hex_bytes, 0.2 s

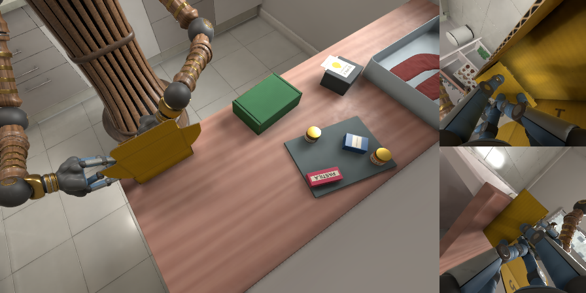R -419 723 309, 72 52 46, 44 -86 27, 0, tips 0 26 161, 27 7 188, -2 33 189, -33 4 190. L -340 739 375, -61 74 -27, 59 66 48, 0, tips 0 -29 160, 32 -6 189, -1 -37 190, -30 -5 189. Base. Camera 1575, -7 89 46, 100 8 0

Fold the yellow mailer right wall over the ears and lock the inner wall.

7F97F97F979C7E97F9FFF80080080084A7F381A80781E8098008008007E580D8F67C47EB807FFF8008008008008008008008008007F980D806800800800
